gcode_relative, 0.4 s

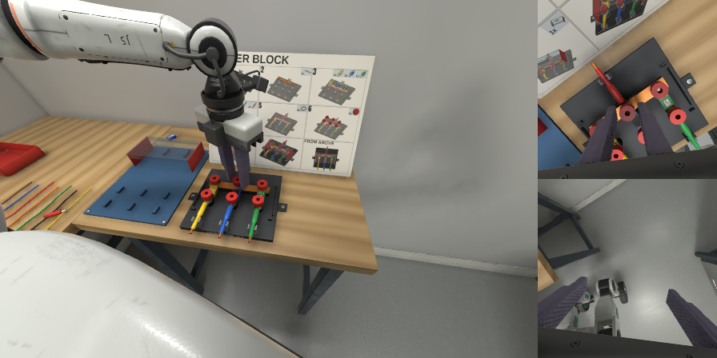R 331 -328 186, 0 0 -100, -36 -93 0, 128. L 388 232 55, 0 0 -100, -18 -98 0, 34. Base. Camera 143 34 364, 63 30 -71, 43 -90 0

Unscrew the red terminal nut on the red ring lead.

T2 G91 G1 X0.0 Y0.0 Z0.0 A0.0 B0.0 C-0.4 S0.0
